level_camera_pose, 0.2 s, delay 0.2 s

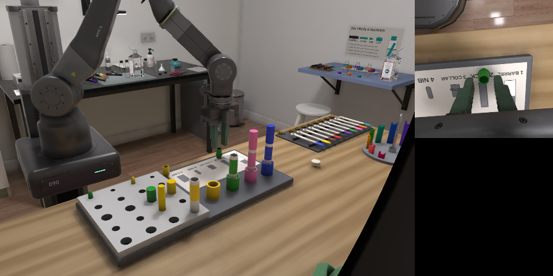R 42 394 906, 0 100 0, 78 0 62, 28. Camera 464, 0 39 92, 100 -1 0
R510599477500600500578500562028

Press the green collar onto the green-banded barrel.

R511604477
